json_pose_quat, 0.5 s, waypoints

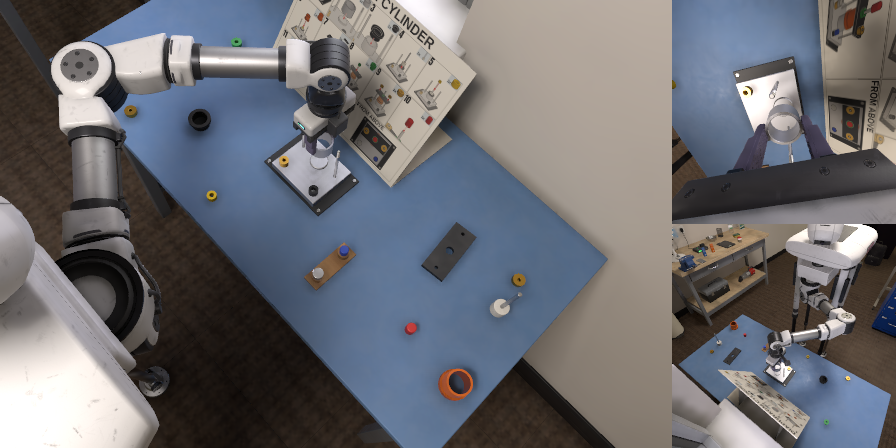R 725 82 112, 1 0 -100, 100 -1 1, 47. Base. Camera 304 -289 1021, 32 23 -92, 72 -69 8
{"arm": {"position": [0.725, 0.082, 0.112], "rotation": [0.001, 0.710, 0.704, 0.003], "gripper": 0.047}, "base": [0.000, 0.000, 0.000]}

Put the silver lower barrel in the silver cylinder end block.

{"arm": {"position": [0.725, 0.084, 0.090], "rotation": [0.003, 0.710, 0.704, 0.003], "gripper": 0.041}}
